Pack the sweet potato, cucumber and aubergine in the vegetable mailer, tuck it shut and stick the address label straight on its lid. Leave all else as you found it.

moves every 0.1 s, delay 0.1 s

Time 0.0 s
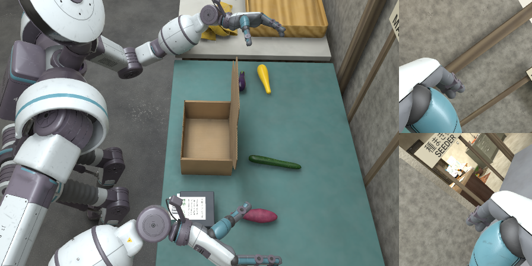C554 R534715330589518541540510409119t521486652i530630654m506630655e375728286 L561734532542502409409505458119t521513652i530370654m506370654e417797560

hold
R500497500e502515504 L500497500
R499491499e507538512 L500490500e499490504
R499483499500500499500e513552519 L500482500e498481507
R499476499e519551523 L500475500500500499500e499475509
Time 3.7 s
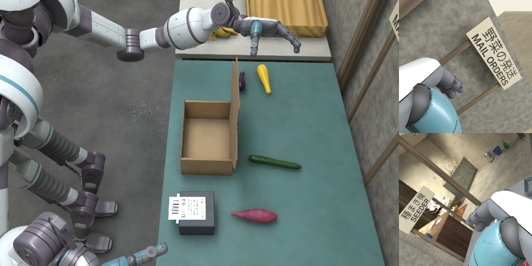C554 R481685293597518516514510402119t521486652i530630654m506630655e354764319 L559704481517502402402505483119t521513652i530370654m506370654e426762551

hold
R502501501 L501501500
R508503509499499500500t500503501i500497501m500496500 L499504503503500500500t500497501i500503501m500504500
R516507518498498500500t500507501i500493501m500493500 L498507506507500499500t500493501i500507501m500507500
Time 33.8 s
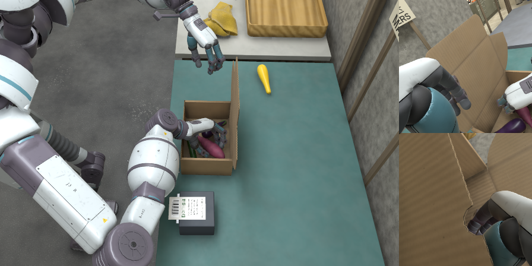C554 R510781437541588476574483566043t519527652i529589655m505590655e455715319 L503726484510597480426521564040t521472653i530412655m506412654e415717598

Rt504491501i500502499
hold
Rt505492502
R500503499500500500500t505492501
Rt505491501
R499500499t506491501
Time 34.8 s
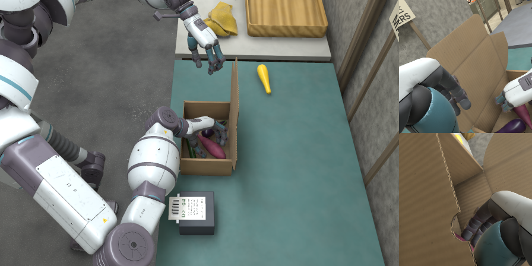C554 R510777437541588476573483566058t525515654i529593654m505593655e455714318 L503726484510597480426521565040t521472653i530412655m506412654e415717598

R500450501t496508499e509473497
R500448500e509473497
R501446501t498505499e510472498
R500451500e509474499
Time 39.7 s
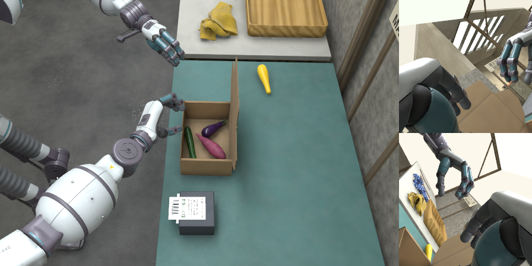C554 R481727429564562545495445583041t521527654i530589654m506588654e386683290 L478722487564555446476581554040t521472653i530412655m506412654e360703612

R509496492498491498500 L505500500502507493500
R513494488496488498500e510480504 L508499500504509492500e516484499
R517493486494485498500 L510498500506511491500e518487497
R520494483492483498500 L512498499507513490500e520491495
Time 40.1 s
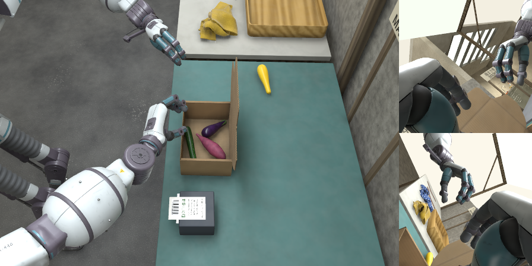C554 R485725426559562552482447583041t521527654i530589654m506588654e389677291 L480722488564551442490580559040t521472653i530412655m506412654e365695613

R526491481490480499500 L515498499509516489500e525491493
R532489477487478500500 L518497499512518489500e530490491
R537488476485477502500 L520496499515519490500e535488488
R539489476483478503500 L522496500516519491500e538485486
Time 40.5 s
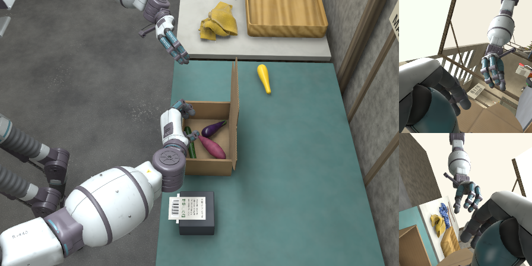C554 R495721417544569558455461580041t521527654i530589654m506588654e403663300 L486721487558549435518570569040t521472653i530412655m506412654e378691609

R542488477481480505500 L524495499517520493500
R544489479480482506500 L526495498518520495500
R544489482481484507500 L528493498519519497500
R540491485482488508500 L530493497519518498500
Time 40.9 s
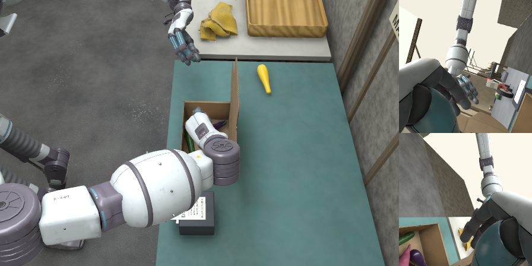C554 R509718408526582551438474574041t521527654i530589654m506588654e417655315 L494719486546557433541553574040t521472653i530412655m506412654e391686604

R531493489486492506500 L532493496520517500500
R521495493490495504500 L534492495521517502500
R510499497 L536491494521516503500
L538491493521515505500e557469440
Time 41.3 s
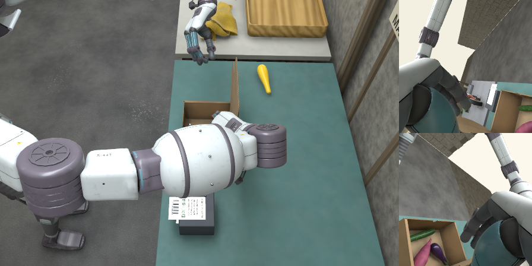C554 R521715402513592538430481569041t521527654i530589654m506588654e432652335 L506718486531574440560533573040t521472653i530412655m506412654e412676590

R500501500 L538493493519513506500e553472435
L535494493517511506500
L527496495513507505500
L518498496509504503500
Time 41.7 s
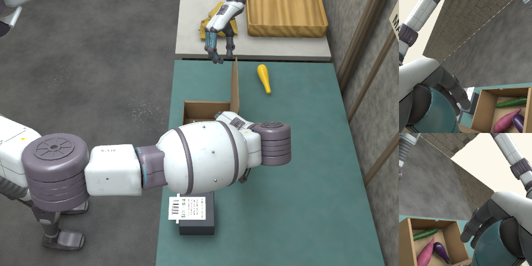C554 R522715402512592536430482569041t521527654i530589654m506588654e432651337 L520715485515589457572521566040t521472653i530412655m506412654e432666565

L509500498504502501500
hold
hold
hold
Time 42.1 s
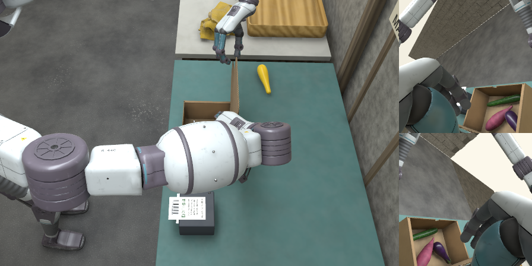C554 R522715402512592536430483569041t521527654i530589654m506588654e433652337 L524715485510592463574517565040t521472653i530412655m506412654e438664555

hold
hold
hold
L500500499
hold
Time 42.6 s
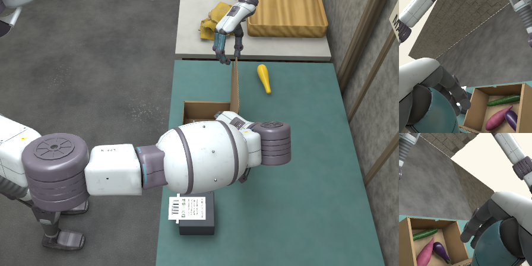C554 R522715402512592536430483569041t521527654i530589654m506588654e433652337 L524715485511592463574517565040t521472653i530412655m506412654e438664555

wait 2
R503509501 L502510499
R505519502 L503520498
R507527503e507511510 L504528498500498501500
R507527503500502500500 L505527499500496500500
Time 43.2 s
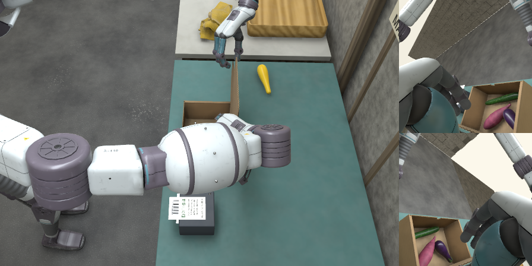C554 R523720403512592536430482569041t521527654i530589654m506588654e434654338 L525720484511592463574517565040t521472653i530412655m506412654e439666554

R504520503500505500500 L502520499500494500500
R500513502500507500500 L499511500500492500500
R498507500500508500500 L497506500500491500500
R497507500500508500500 L496506499500491500500
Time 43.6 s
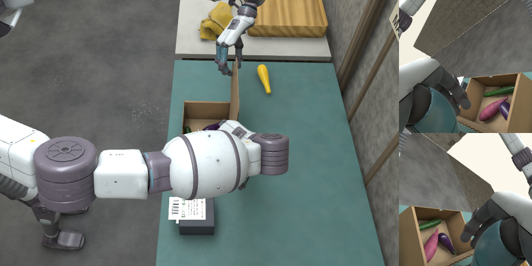C554 R524728404515593535436482574041t521527654i530589654m506588654e434657337 L526727484514593465566518573040t521472653i530412655m506412654e437670558

R497506500501510500500 L497506499498489501500
R497505501502512501500 L497504499496486502500
R496503501503514502500 L496502499495484503500
R495501502504516503500 L494499498494483504500m500499501e483502526
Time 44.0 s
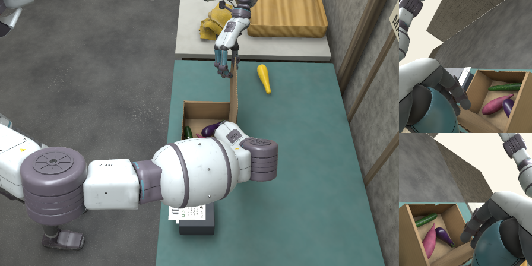C554 R524730404518592534446481582041t521527654i530589654m506588654e430656332 L525729483517592465554521581040t521472653i530412655m506412654e433671563

R494500503505517503500t500501499 L493499498493483504500e482502526
R494500503505517503500 L493499498493482504500
R494500503506517503500 L494500497493482504500
R494500503506517504500 L494500497493482504500
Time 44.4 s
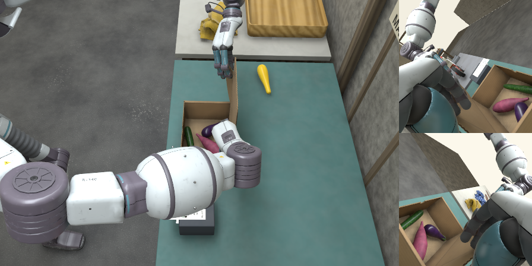C554 R521730405522591534467474591042t520526653i530589654m506589654e424656323 L522729482521590463532530590042t520474653i530412655m506411655e426672574

R494500504505518503500t501504500i500499500m500499500 L494501496494482503500t502498500m500501499
R494500505504518502500t502509499i500496499m500497499 L493501496496482501500t503497500
R493500506504518501500t503514498i500493499m500496499 L492502495497481499500
R493500506503518500500t503514498m500496499 L492503494498481498500
